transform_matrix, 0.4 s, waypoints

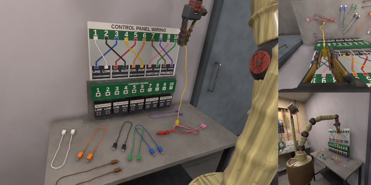R 709 -128 537, 21 2 -98, -13 99 -1, 18. Base. Camera -115 371 612, 87 -28 -40, -27 -96 8
matrix: -0.970 -0.127 0.209 0.709 -0.126 0.992 0.018 -0.128 -0.209 -0.008 -0.978 0.537; gripper: 0.018
base: 0.000 0.000 0.000

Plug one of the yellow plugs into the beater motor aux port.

matrix: -0.967 -0.127 0.221 0.683 -0.125 0.992 0.022 -0.050 -0.221 -0.007 -0.975 0.409; gripper: 0.000
